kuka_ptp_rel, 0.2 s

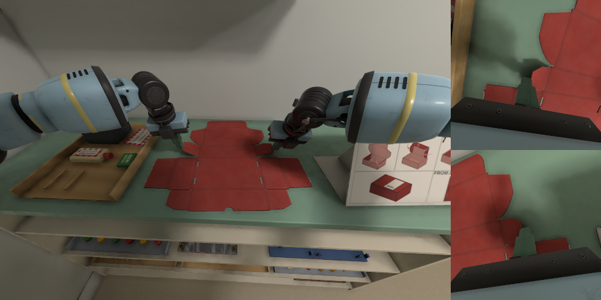R joints 143 31 -116 91 -92 56 -119, 651 -155 37, 43 11 -90, 4 -99 -10, 0. L joints 132 34 -97 83 92 -77 53, 637 183 44, 22 -10 -97, 6 -99 11, 0. Torso joints 330. Base. Camera 222 4 379, 76 4 -65, 5 -100 0

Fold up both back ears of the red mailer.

R: PTP_REL {A1 0.24, A2 0.93, A3 -1.20, A4 0.65, A5 -1.54, A6 0.70, A7 -0.54}
R: GRIP(0.1)
L: PTP_REL {A1 0.55, A2 0.47, A3 -1.58, A4 0.18, A5 -0.85, A6 -1.17, A7 -0.33}
SET_torso({t1 2.2})
